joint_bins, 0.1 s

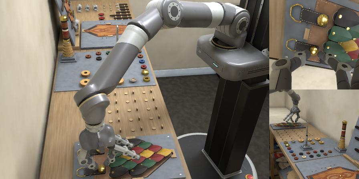R joints -11 69 27 54 -48 76 -166, 721 284 57, -4 0 -100, -100 2 4, 17, tips 0 -21 175, 30 122 160, 0 19 177, -30 124 157. Torso joints 829. Base. Camera 864 953 861, -30 -75 -59, -93 36 2

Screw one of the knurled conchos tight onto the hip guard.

128 129 128 128 128 128 128 29 128 129 128 128 128 128 128 126 128 128 128 128 128 128 128 128
